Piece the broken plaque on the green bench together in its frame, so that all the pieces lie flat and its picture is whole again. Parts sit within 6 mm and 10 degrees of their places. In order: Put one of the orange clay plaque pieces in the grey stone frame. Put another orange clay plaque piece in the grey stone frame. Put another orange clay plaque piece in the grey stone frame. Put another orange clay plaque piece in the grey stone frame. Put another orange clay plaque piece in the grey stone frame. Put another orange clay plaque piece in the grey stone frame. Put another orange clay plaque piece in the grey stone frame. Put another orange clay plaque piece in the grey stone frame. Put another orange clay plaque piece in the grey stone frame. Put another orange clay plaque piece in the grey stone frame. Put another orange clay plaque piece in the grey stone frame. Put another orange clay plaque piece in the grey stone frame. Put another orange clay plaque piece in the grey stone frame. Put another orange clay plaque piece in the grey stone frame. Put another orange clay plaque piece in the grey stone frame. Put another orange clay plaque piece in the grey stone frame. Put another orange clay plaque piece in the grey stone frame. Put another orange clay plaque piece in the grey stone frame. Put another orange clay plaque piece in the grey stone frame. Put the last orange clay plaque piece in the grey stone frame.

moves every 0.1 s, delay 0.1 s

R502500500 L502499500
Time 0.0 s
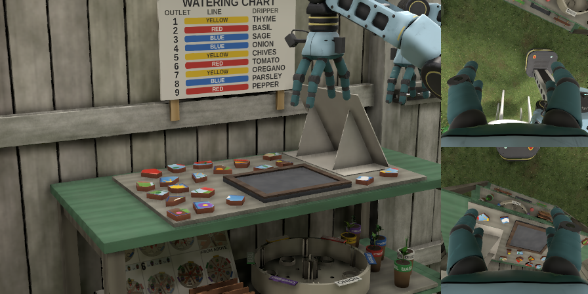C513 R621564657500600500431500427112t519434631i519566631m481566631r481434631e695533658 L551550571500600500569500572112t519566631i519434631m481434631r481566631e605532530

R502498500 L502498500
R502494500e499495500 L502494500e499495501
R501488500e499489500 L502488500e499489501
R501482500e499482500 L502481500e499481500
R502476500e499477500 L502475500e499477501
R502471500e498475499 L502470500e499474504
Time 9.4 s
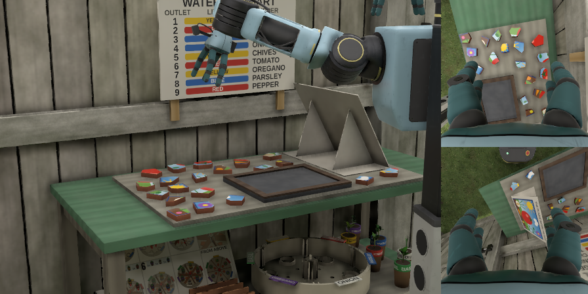C513 R628510715500600500401500488112t519434631i519566631m481566631r481434631e684479668 L488555698463592489470500595112t519566631i519434631m481434631r481566631e509511628

R501500499 L477505492503504502500e498500487
L470508489504506502500e497501483
L464512486504507502500e496504480
L460516485504510503500e495508477
L459523485504512503500e494513476
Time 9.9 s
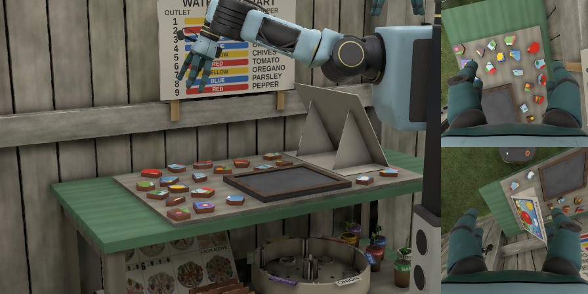C513 R628510715500600500401500488112t519434631i519566631m481566631r481434631e684480669 L476559695460592496478495597112t519566631i519434631m481434631r481566631e507512622

L460529485504515503500e494516476
L463537488504518503500e494520477
L469543492504521503500e495523478
L477548498504524504500e495526483
L487551506503527505500e495529489
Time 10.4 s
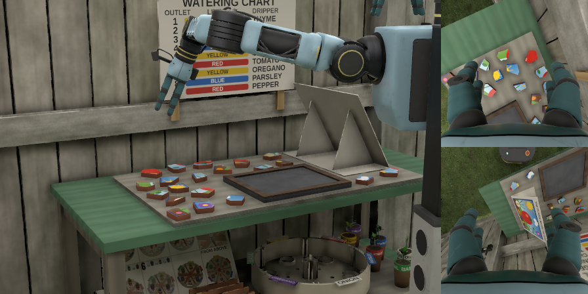C513 R627510715500600500401500488112t519434631i519566631m481566631r481434631e684480669 L458576691459590514507488599112t519566631i519434631m481434631r481566631e504521610

L497553515503530506500e495531495
L507552524503533506500e496531499
Re499502501 L517548531504535507500e497529504
L525542537504535509500e498525509
L531535540504535510500e499521512
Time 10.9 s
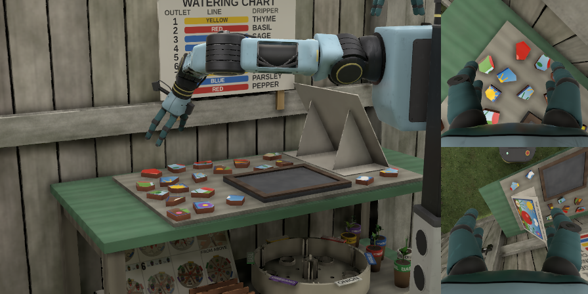C513 R627510715500600500401500488112t519434631i519566631m481566631r481434631e684480669 L461598702463585537553486584112t519566631i519434631m481434631r481566631e503533610

L534528540504534511500e499519514
L535521539505533511500e499516514
L534515536505530511500e500513513
L531510531505526510500e500510513
L527507525504522509500e500507512
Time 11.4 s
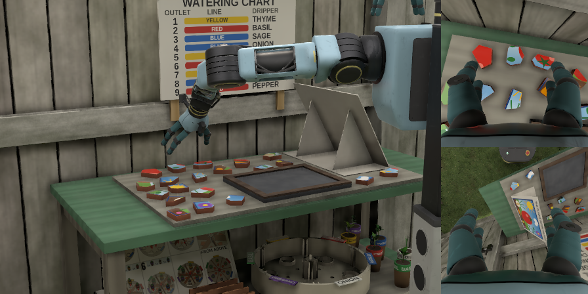C513 R627510715500600500401500488112t519434631i519566631m481566631r481434631e685479669 L475607719472577557586494550112t519566631i519434631m481434631r481566631e503540616

Re498502501 L522503519503518508500e500500511
L517501513502513506500e499498509
L510499508502508504500
hold
hold
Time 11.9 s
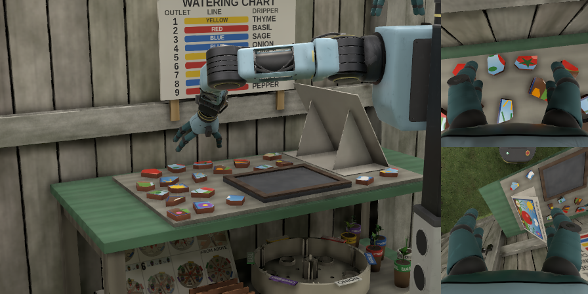C513 R628511715500600500401500488112t519434631i519566631m481566631r481434631e685480669 L481608725477573564594500534112t519566631i519434631m481434631r481566631e503540619

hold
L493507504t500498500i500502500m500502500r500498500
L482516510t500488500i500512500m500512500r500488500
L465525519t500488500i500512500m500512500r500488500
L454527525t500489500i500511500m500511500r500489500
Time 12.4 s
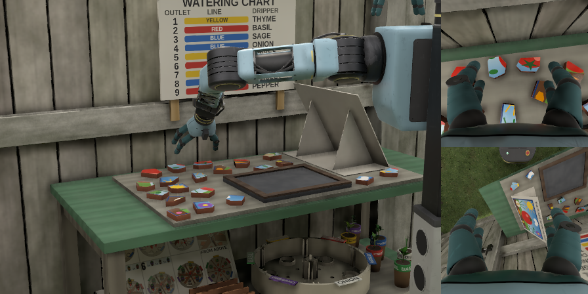C513 R628510715500600500401500488112t519434631i519566631m481566631r481434631e684480669 L478612728478573564594500533102t519558632i519441632m481440632r481560632e503541621

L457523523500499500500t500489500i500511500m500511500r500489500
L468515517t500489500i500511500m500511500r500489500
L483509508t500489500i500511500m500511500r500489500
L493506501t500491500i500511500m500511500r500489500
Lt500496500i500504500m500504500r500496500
